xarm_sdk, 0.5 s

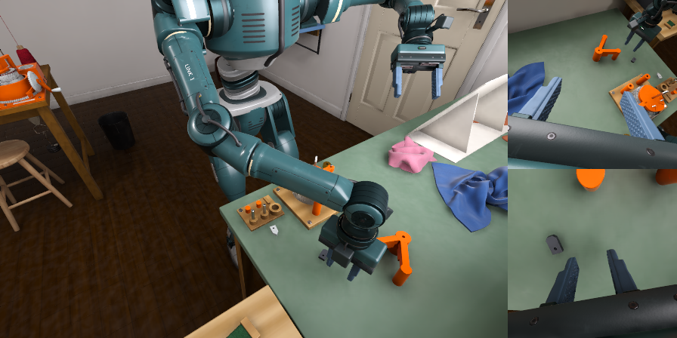R 575 -133 42, -1 1 -100, 96 26 0, 39. L 417 236 286, 58 -51 -64, -65 -76 1, 79. Base. Camera 716 -427 570, -65 39 -65, 53 85 -3
right.set_servo_cartesian([574.8, -133.0, 41.5, -179.8, -0.6, 105.3])
right.set_gripper_position(300)
left.set_servo_cartesian([416.7, 235.5, 286.4, 179.3, -50.1, -40.4])
left.set_gripper_position(610)
base.move(0.0, 0.0, 0.0)

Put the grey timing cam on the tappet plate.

right.set_servo_cartesian([523.9, -126.9, 42.7, -179.9, -0.4, 109.5])
left.set_servo_cartesian([416.0, 235.2, 286.3, 179.4, -50.1, -40.4])
base.move(-0.1, -0.1, 0.0)
